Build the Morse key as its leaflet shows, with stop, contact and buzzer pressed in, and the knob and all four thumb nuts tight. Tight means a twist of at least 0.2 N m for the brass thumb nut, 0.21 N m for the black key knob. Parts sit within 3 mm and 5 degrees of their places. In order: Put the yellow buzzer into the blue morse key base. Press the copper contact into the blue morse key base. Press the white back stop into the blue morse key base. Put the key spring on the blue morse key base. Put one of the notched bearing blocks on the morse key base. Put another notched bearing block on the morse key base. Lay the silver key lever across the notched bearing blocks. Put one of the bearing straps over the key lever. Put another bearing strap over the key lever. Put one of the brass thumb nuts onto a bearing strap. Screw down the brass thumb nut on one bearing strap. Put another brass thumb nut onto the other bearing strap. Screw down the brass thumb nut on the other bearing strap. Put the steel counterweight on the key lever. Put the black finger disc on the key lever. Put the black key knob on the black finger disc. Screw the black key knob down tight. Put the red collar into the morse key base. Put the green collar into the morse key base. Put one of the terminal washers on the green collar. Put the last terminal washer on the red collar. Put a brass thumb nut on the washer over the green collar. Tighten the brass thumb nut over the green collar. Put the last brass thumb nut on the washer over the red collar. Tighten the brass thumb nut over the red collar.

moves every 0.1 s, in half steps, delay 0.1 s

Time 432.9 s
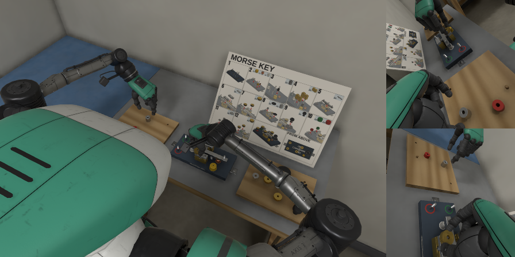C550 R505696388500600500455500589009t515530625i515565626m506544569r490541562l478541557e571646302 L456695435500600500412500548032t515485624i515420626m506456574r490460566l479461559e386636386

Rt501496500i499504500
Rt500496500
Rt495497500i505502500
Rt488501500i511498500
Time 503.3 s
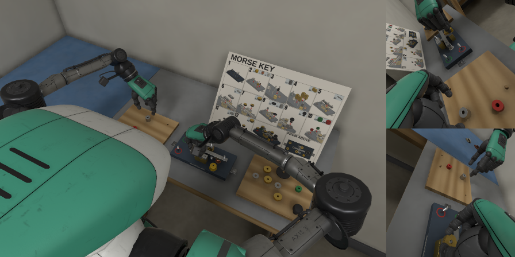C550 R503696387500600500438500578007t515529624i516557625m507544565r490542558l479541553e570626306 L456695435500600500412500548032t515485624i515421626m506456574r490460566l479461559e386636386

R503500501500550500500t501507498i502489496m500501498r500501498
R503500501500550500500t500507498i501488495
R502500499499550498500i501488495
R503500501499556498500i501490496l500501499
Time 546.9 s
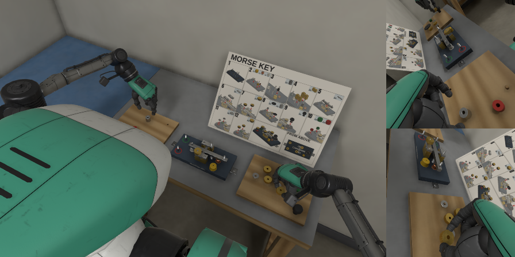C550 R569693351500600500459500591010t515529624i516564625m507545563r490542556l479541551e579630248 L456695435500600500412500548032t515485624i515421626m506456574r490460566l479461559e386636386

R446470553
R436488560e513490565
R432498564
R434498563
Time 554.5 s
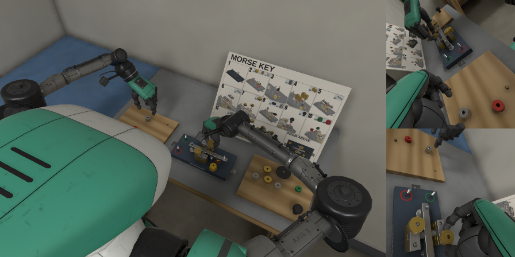C550 R518696397503600498459503591008t509530624i522563625m507545570r490542562l478541556e571629306 L456695435500600500412500548032t515485624i515421626m506456574r490460566l479461559e386636386

hold
Rt504500500i497501500
Rt502498500i498503500
Rt502496500i499505500
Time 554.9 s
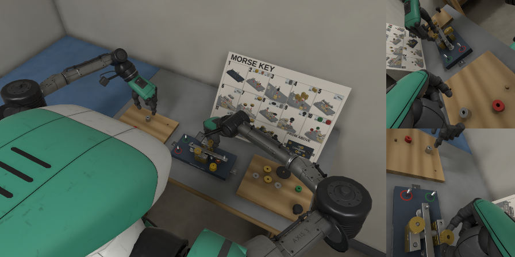C550 R518696396503600498459503591012t515528624i516565625m507545570r490542562l478541556e571629306 L456695435500600500412500548032t515485624i515420626m506456574r490460566l479461559e386636386

Rt499497500i502503500
Rt492499500i508501500
Rt486503500i512497500
Rt485507500i513494500
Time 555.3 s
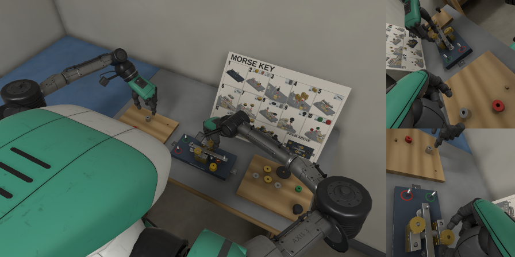C550 R518696396503600498459503591016t511525624i521568625m507545570r490542562l478541556e571629306 L456695435500600500412500548032t515485624i515421626m506456574r490460566l479461559e386636386

Rt492508500i508493500
Rt500509499i501492499
Rt506510499i495490498
Rt508510498i494490497
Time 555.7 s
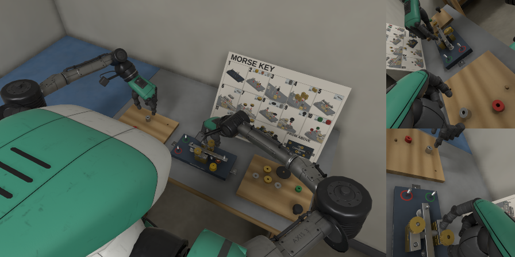C550 R518696396503600498459503591003t501534624i530560625m507545570r490542562l478541556e571629306 L456695435500600500412500548032t515485624i515421626m506456574r490460566l479461559e386636386

Rt509506499i496493498
Ri496494498
Rt510506499i495494498
Rt510506498i494494497
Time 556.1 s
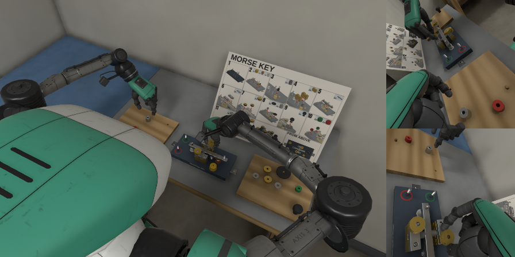C550 R518696396503600498459503591004t503533624i527560625m507545570r490542562l478541556e571629306 L456695435500600500412500548032t515485624i515421626m506456574r490460566l479461559e386636386

Rt511507498i494494497
Rt511508498i494493497
Rt510509497i494492497
Rt509510497
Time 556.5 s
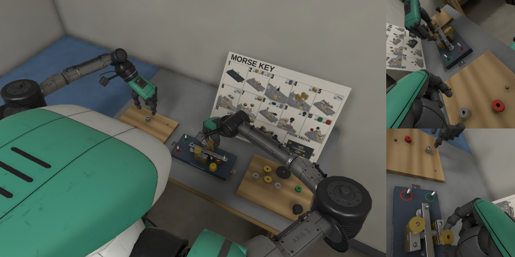C550 R518696397503600498459503591009t510530624i520564625m507545570r490542562l478541556e571629306 L456695435500600500412500548032t515485624i515421626m506456574r490460566l479461559e386636386

hold
Rt502499500i498502500
Rt502496500i499505500
Rt500496500i500505500
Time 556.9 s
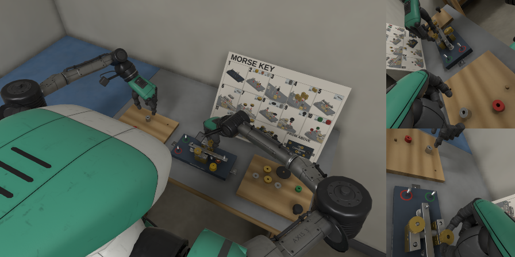C550 R518696396503600498459503591012t515528624i515566625m507545570r490542562l478541556e571629306 L456695435500600500412500548032t515485624i515421626m506456574r490460566l479461559e386636386

Rt495498500i505502500
Rt489502499i511498500
Rt486506500i514494500
Rt489508500i510493500
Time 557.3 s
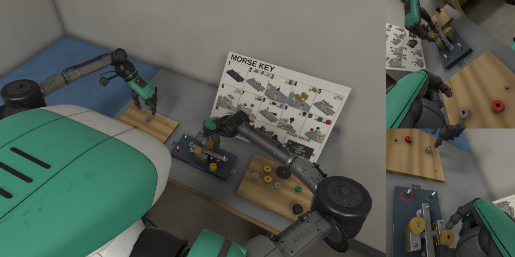C550 R518696396503600498459503591014t507527624i524568625m507545570r490542562l478541556e571629306 L456695435500600500412500548032t515485624i515421626m506456574r490460566l479461559e386636386

Rt496508500i503493500
Rt504509499i497491498
Rt508510499i495490498
Rt509507499i495493498
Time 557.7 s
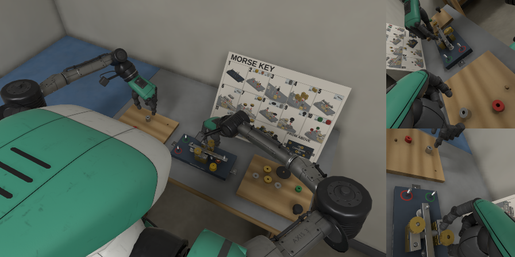C550 R518696396503600498459503591002t501535624i529559625m507545570r490542562l478541556e571629306 L456695435500600500412500548032t515485624i515421626m506456574r490460566l479461559e386636386

hold
Rt509506499i495494497
Rt510506498i495494497
Rt511506498i494494497
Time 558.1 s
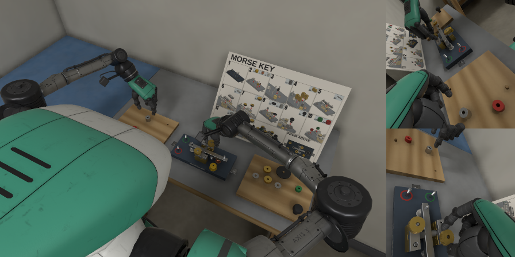C550 R518696396503600498459503591004t503533624i526561625m507545570r490542562l478541556e571629306 L456695435500600500412500548032t515485624i515421626m506456574r490460566l479461559e386636386

Rt512507498i494493497
Rt511508497i494492497
Rt510509497i495491497
Rt508510497
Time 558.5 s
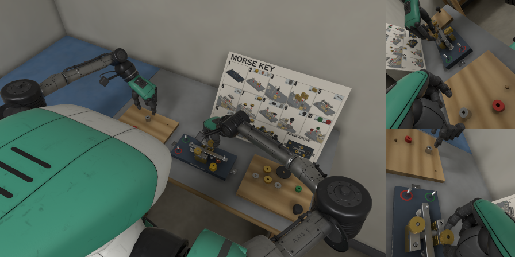C550 R518696397503600498459503591010t511529624i519564625m507545570r490542562l478541556e571629306 L456695435500600500412500548032t515485624i515420626m506456574r490460566l479461559e386636386

Rt504500500i498501500
Rt502497500i499504500
Rt501496500i499505500
Rt498497500i503503500
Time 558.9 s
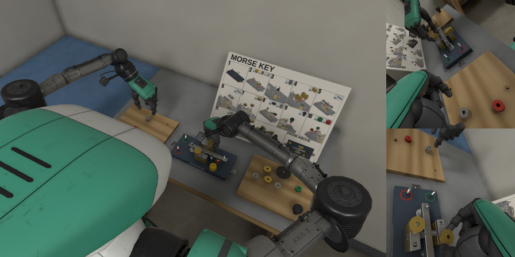C550 R518696396503600498459503591014t515527624i516567625m507545570r490542562l478541556e571629306 L456695435500600500412500548032t515485624i515421626m506456574r490460566l479461559e386636386

R500500500t491500500i509500500
Rt486504500i513496500
Rt486507500i512493500
Rt493508500i506493500
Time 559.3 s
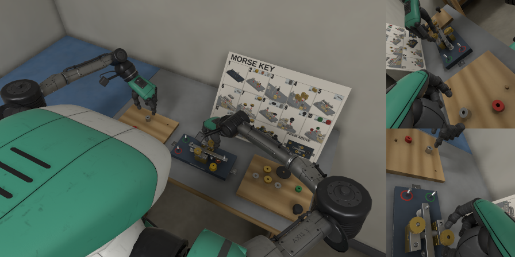C550 R518696396503600498459503591013t504527624i527567625m507545570r490542562l478541556e571629306 L456695435500600500412500548032t515485624i515421626m506456574r490460566l479461559e386636386

Rt501509499i499491499
Rt507511499i495490498
Rt508510498i495490497
Rt509506500i496493498
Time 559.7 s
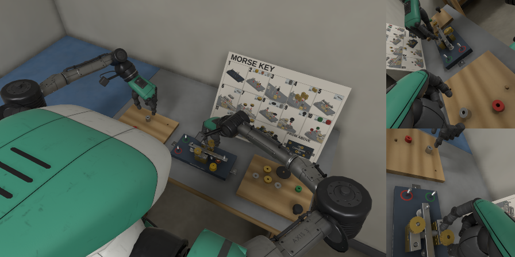C550 R518696396503600498459503591002t502535624i529559625m507545570r490542562l478541556e571629306 L456695435500600500412500548032t515485624i515420626m506456574r490460566l479461559e386636386

Rt509506499i495494498
Rt510506499
Rt511506498i494494497
Rt512507498i494494497
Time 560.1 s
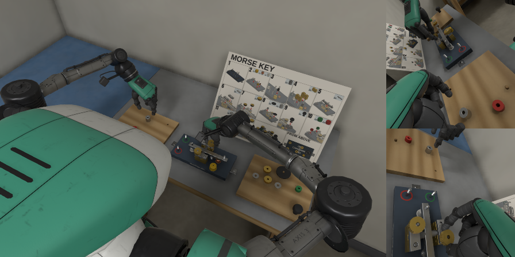C550 R518696396503600498459503591005t505532624i525561625m507545570r490542562l478541556e571629306 L456695435500600500412500548032t515485624i515420626m506456574r490460566l479461559e386636386

Rt512508498i494493497
Rt511509497i494492497
Ri495491497
Rt508511497
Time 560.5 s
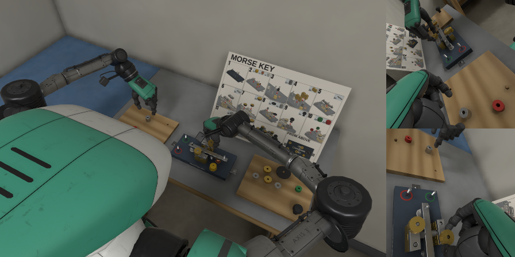C550 R518697397503600498459503591010t514529624i517564625m507545570r490542562l478541556e571629306 L456695435500600500412500548032t515485624i515420626m506456574r490460566l479461559e386636386

Rt502499500i498502500
Rt501496500i499505500
Rt499496500i501504500
Rt494498500i507502500
